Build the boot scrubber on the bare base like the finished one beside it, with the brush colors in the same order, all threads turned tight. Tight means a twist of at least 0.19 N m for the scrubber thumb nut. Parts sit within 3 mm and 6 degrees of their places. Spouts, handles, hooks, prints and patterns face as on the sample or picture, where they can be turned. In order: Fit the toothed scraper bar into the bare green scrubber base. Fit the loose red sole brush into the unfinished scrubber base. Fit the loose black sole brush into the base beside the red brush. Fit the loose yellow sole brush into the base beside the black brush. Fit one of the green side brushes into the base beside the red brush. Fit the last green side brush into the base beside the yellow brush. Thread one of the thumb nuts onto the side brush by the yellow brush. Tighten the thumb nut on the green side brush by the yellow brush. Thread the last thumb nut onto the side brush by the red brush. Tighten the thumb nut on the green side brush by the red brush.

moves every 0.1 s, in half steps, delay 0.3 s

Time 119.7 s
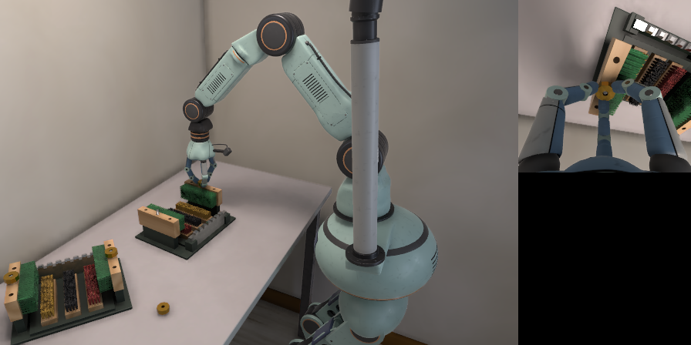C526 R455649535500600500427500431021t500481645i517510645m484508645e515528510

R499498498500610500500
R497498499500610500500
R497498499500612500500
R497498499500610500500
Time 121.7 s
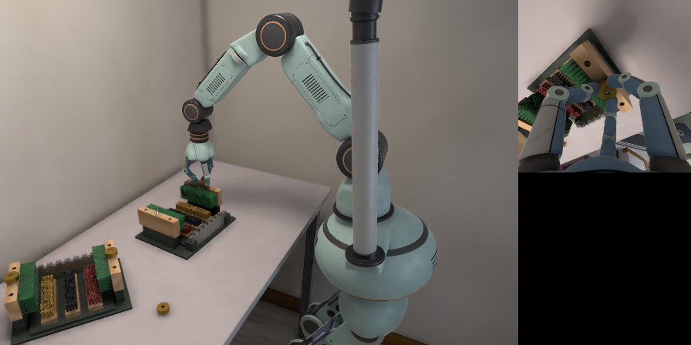C526 R455650534499600499599500483022t500484644i523499644m494518643e515528510

Rt501520488i460496476m519471479
Rt500507497i487497495m508491495
Rt500499500i501500500m499501500
Rt500497500i502502500m497501500
Rt500496500i503503500m496502500
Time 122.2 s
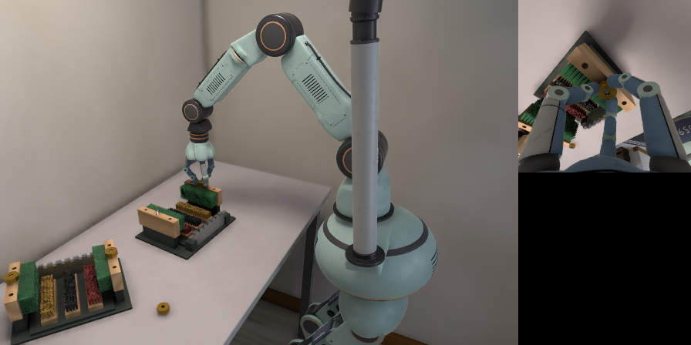C526 R455650534499600499598500478022t500484644i523500644m494517643e515528510

Rt500493501i503509501m488499501
Rt500491502i500510502m487499502
Rt500494502i499509502m488496502
Rt500498501i499506501m494496501
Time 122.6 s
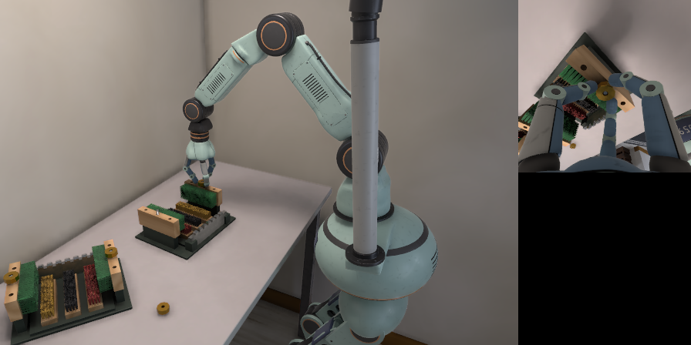C526 R455649535499600499597500477032t500477645i526503645m487520644e515528510

hold
Ri499502500
hold
hold
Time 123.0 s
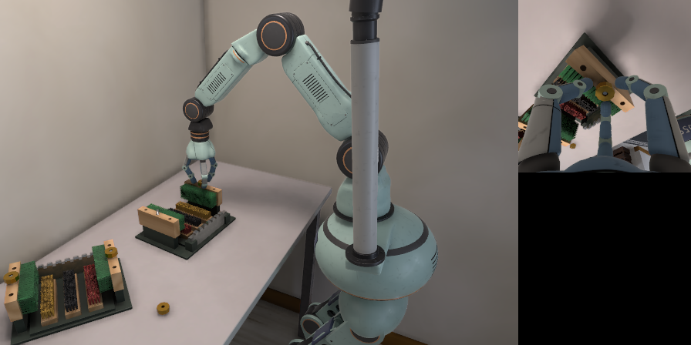C526 R455649535499600499597500477040t500472647i525512646m476515646e515528510

R502500499500488500500
R502500499500472500500
R499500498500444500500
R499500498500418500500
R500500500500408500500
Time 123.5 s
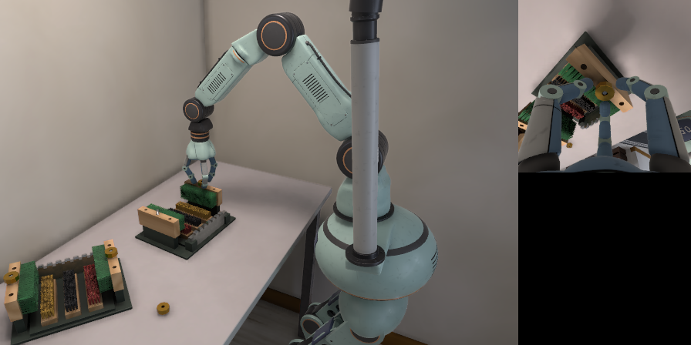C526 R455649535499600499599500484040t500472647i524514646m476515646e516528510

R501500502500404500500
R500500500500404500500
R500500500500402500500
R500500500501402502500
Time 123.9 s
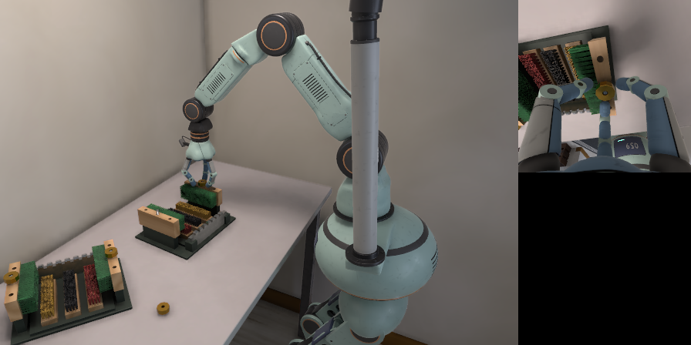C526 R455649535500600499590501543040t500472647i524514646m476515646e515528510

R500500500501402502500
R500500500500404500500
R500500500500410500500
R500500500500444500500
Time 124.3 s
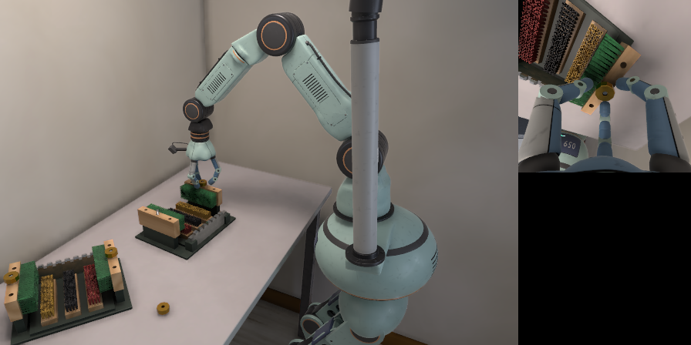C526 R455649535499600499528501596040t500472647i524514646m476515646e516528510

hold
hold
R500500500500500500500
hold
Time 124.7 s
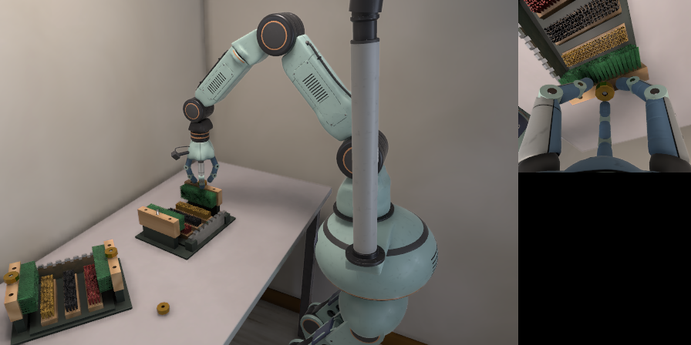C526 R455649535499600499486501599040t500472647i524514646m476515646e516528510

hold
Rt500510500i491495500m509494500
Rt500508497i490494496m509494497
Rt500504500i497499500m502498500
Rt500503499i496498498m504498498
Rt500516493i480489489m520489489
Rt500527485i467481476m533481476
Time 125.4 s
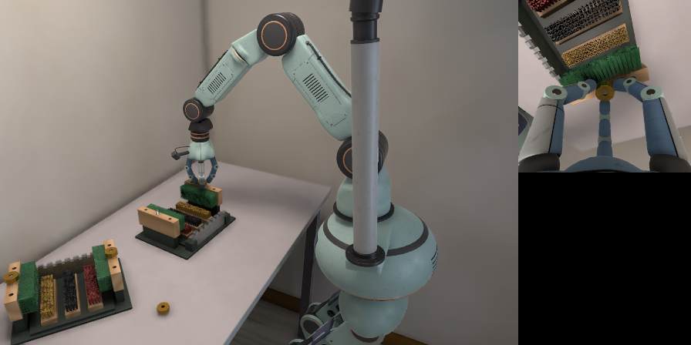C526 R455649535499600499486501599027t500479646i519511646m481511646e516528510

Rt500530480i462478468m537478469
Ri464479469
Ri465478470m535478470
Rt500527483i467479473m533479473
Rt500522488i473482480m527482480
Rt500520489i474483482m526483482
hold
Ri474483482
R500498500500514500500
R500498500500538500500
R500498500500556500500
